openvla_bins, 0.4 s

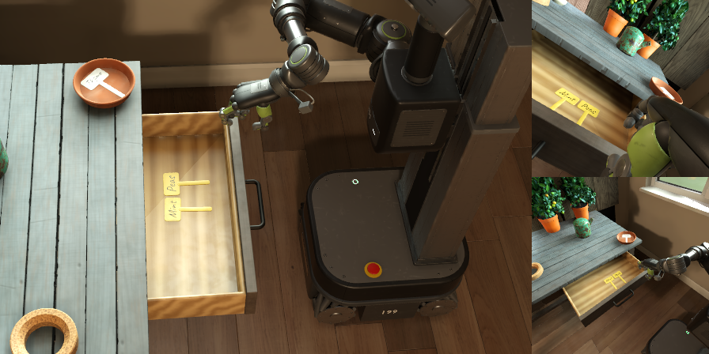R -53 -111 1875, -21 70 69, -98 -14 -16, 28, tips 18 21 98, 20 80 98, 6 50 70, -12 46 63, -26 44 58. Camera 1599, 7 -57 -82

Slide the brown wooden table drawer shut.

166 156 165 153 117 111 84 128 128 128 128 128 128 128 128 128 128 128 128 128 128 128
